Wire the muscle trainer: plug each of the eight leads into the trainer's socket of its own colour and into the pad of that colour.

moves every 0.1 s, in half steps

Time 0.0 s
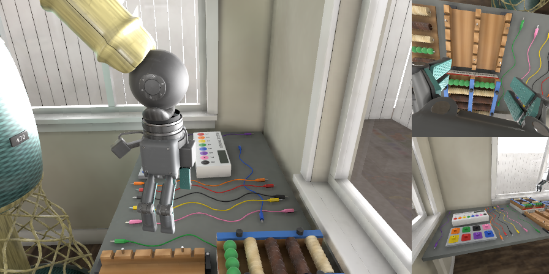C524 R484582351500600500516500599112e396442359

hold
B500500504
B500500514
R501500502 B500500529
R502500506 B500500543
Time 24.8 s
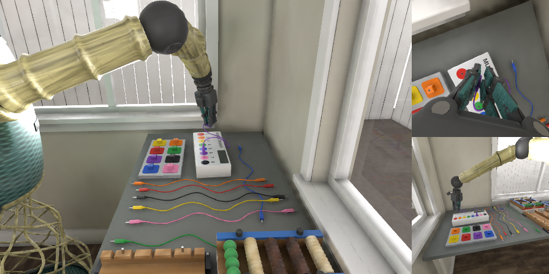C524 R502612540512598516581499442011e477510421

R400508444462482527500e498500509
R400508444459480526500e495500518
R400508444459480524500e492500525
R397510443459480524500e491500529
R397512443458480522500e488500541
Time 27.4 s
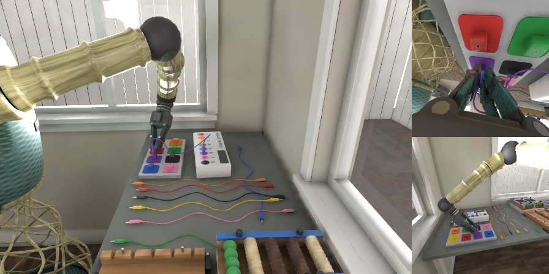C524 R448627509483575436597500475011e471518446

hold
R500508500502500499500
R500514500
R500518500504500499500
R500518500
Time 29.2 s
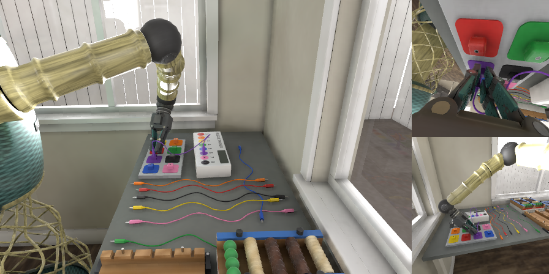C524 R448630509483575436597500475014e471519446

hold
hold
R500496500
R500482500
R499460498502500499500
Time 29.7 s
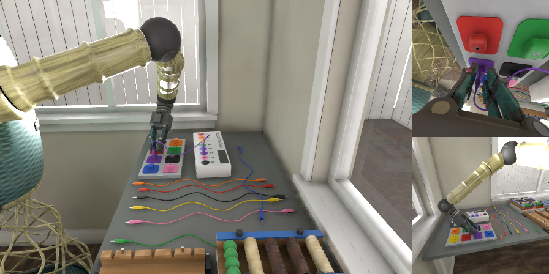C524 R448628509483575436597500475021e470518446

R500424492504506499500e504452460
R502398483508516498500e506436438
R506398478513534494500e509428412
R507412473518552491515e512432391
R511428470520564488500
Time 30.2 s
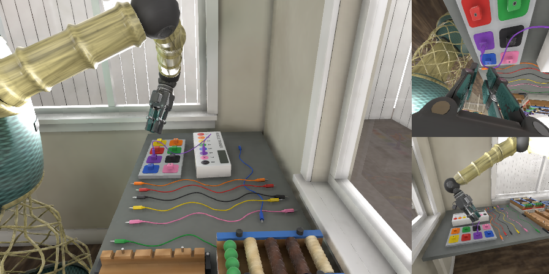C524 R449603503471583453585499447027e472502427

R510442468519566486500
R508452469518566483500
R506458469518566481500
R504464468515566479500
R503468466511566478500
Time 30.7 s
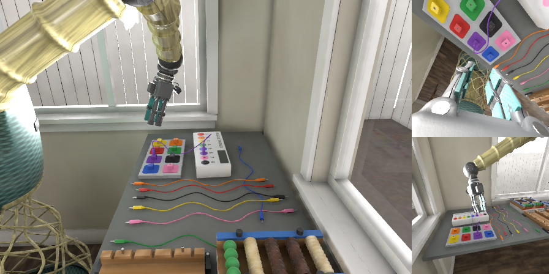C524 R451592494469594487538500407036e469484397

R499470467508566475500e452426430
R496474470505564474500
R494478469501564475500
R494480469498564476500
R492480471493564475500
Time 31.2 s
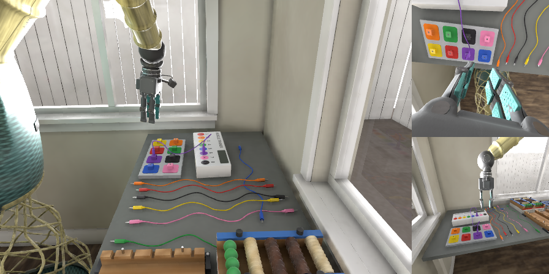C524 R450585485489599503477500403036e451461385

R489482474491564475500
R487486475489564476500
R487488475485564477500
R485490477482566480500
R485492481478566481500
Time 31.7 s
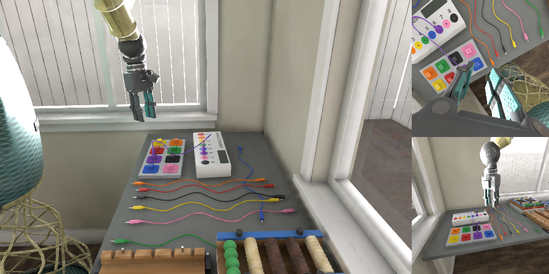C524 R446582478509599490425500434036e421439402

R485496481477566484500
R483498484476566488500e428486594
R484500486475566490500e450500590
R486504487473566493500e464512589
R487506489472566497500e500524568
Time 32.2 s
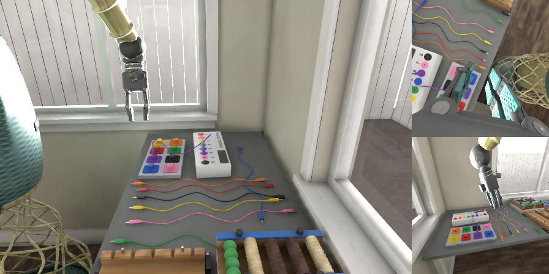C524 R442582474503592462400500492036e403435428

R489508491471566502500e534532549
R493514489472566505500e542536549
R493518489473566507500e540540549
R492518492474566511500
R495522491475566513500
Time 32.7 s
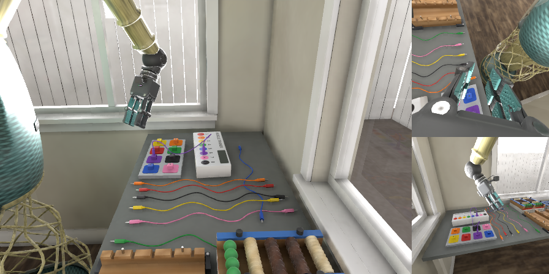C524 R440586472468579448415500552036e413445440

R499528490476566517500
R501534489479566520500
R501538487484566523500
R502544485486566525500
R504556482488564526500
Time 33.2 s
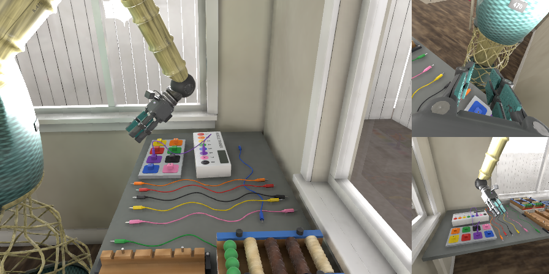C524 R440597468426560470462500593036e434459440

R503570481491562527500
R503588481495552526500
R503602481498540523500
R500602485500522515500
R499588490
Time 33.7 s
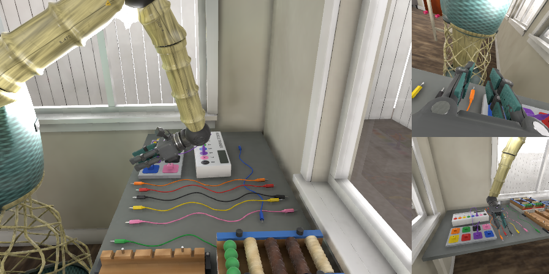C524 R441622464409542498498500600036e461484431

R497560497
R498536499499500498500
R500516500
hold
hold
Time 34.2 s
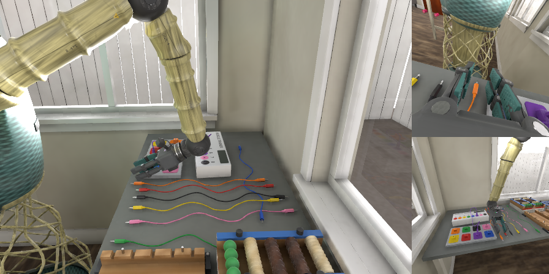C524 R441629463409542498498500600036e465492432

hold
R500500500
hold
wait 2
R501500502500500500485
R501500502500498500481
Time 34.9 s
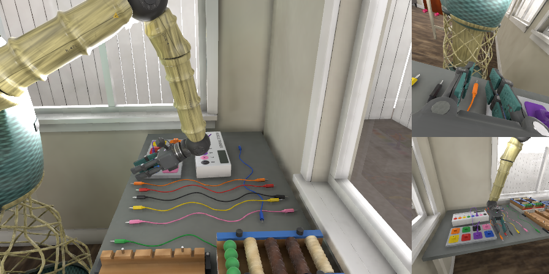C524 R441629464409542498498500600030e465492432

hold
hold
hold
R500502500
R500512500
R500524500
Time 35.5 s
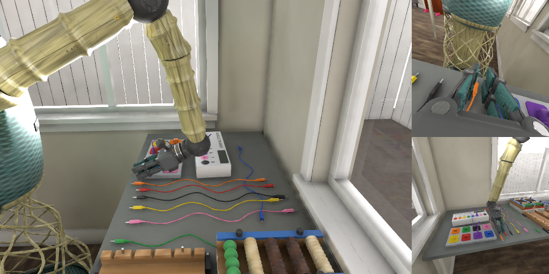C524 R441631464410542497497500600017e465493433

R500530500
R500530500
R500522500e505520511
R498516501
R498510501
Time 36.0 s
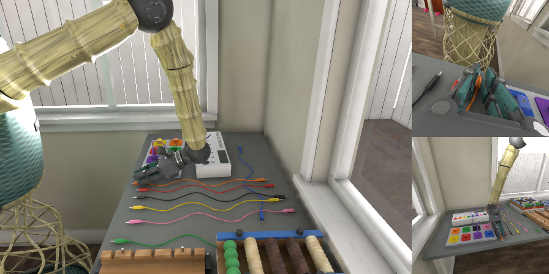C524 R441637464409542497497500600017e468498435

R500506500
hold
R500502500
R500502500500500500483
hold
hold
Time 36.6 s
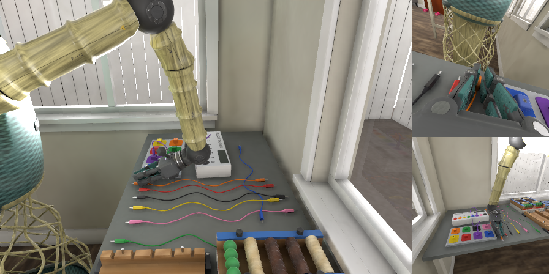C524 R441637464409542497497500600011e468499435

hold
hold
hold
Re507502488
Re520508459
Re529514438
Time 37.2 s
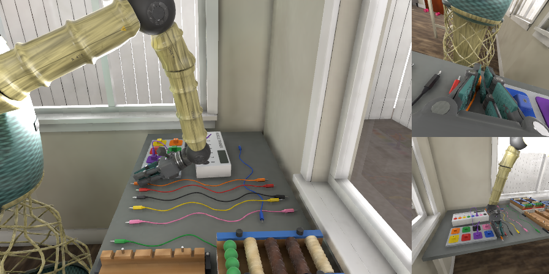C524 R441637464409542497497500600011e470500431

Re529518432
Re529522430
Re527524432
Re527528432
Re525530431
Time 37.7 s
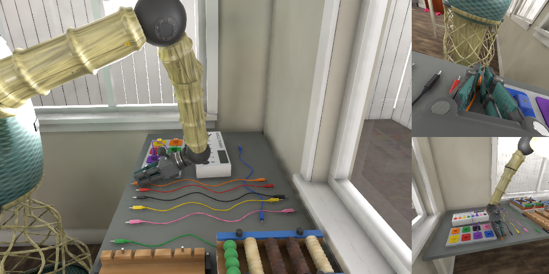C524 R441637464409542497497500600011e477505413

Re522534436
R500504500e520536437
Re519538435
Re518540437
Re515542442
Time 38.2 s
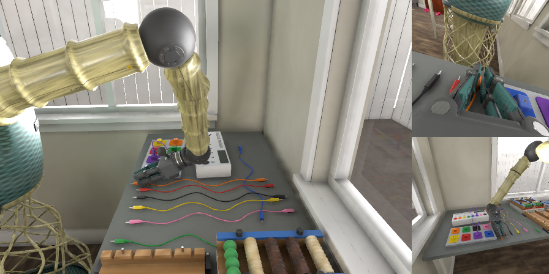C524 R441637464409542497497500600011e482515397

Re513544441
Re511546443
Re510548445
Re508548446
R498504499e506552446
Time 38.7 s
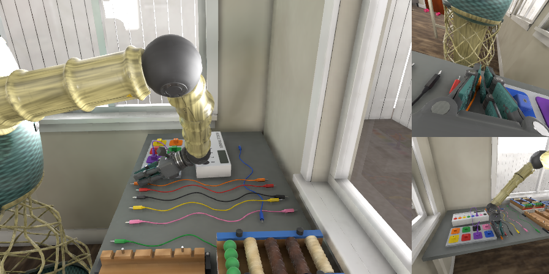C524 R441637464409542497497500600011e485526382

Re505554449
Re503554451
Re501556452
Re500558454
Re498558461
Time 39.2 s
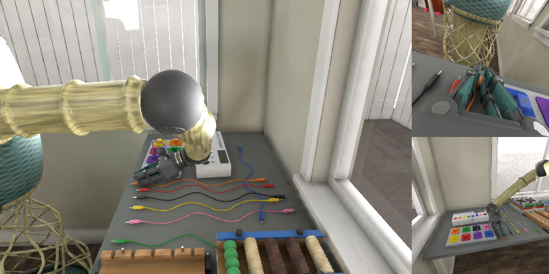C524 R441637464409542497497500600011e486540369

Re497554466
R498490501e496530472
R498468501e496498478
R498430501e494468477
R501394502e490444478
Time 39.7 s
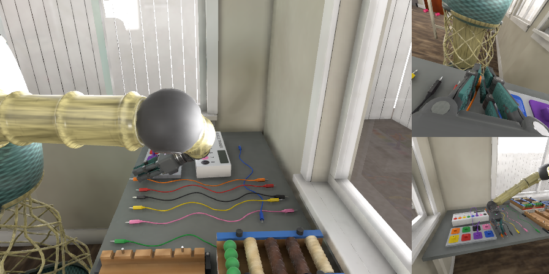C524 R441629464409542498497500600011e485544362

R501374502e487432475
R502366506e485430475
R508364514500498494500e484422488
R515372525499498488500e484418500
R527390546499498475500e485416523
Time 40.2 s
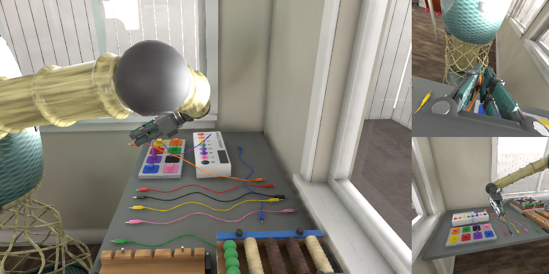C524 R443594467412547497497500600011e480523357

R539414566500498463500e487412545
R549450582501498452500e487412568
R556484592504500445500e487420580
R559502596503498443500e483424590
R561506595503498441500e478424595
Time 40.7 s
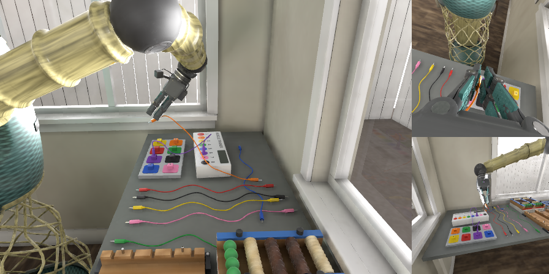C524 R456582488440580497495500600011e477501376

R561508595504498439500e472426595
R561510595504498439500e466430596
R563510595504500439500e461432600
R565512594506500438500e454436604
R562514591506498438500e448442605
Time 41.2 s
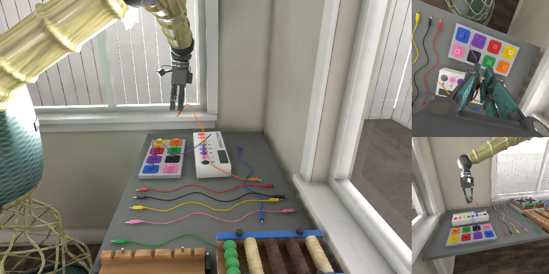C524 R473585514491600499494500600011e468483403

R561518587505498441500e445450610
R554534576504498447500e449464609
R548554564504498453500e454482606
R535578546504498462500e466504596
R522596529503498472500e478520587
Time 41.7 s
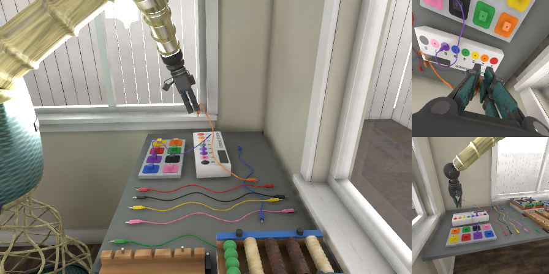C524 R487596533535594502493500600011e456477431

R512602513502498483500e492532569
R505594505e502538551
R499572498501500498500e506532531
R499546496
R498522499
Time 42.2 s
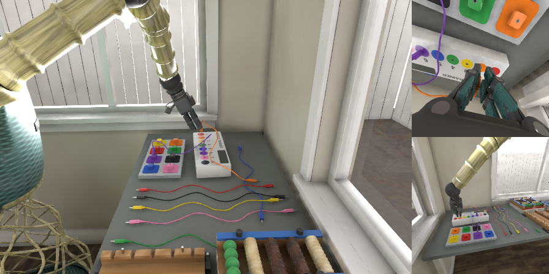C524 R488617535542590503492500600011e455484444

hold
hold
hold
hold
R500506500
R500510500
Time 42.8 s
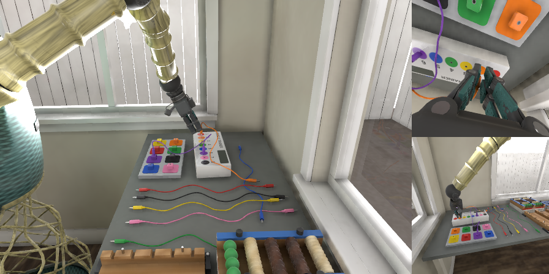C524 R488619535542591503492500600011e455485445

R498512501
R498510501
R500510500
R500510500
R500506500498500501500
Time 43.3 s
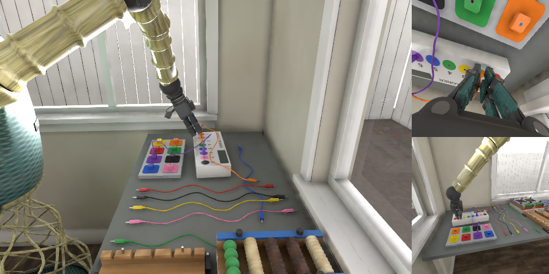C524 R488622535543590503492500600011e455486446

hold
hold
R500510500501500502500
R500516500499500504500
R500520500e514518496
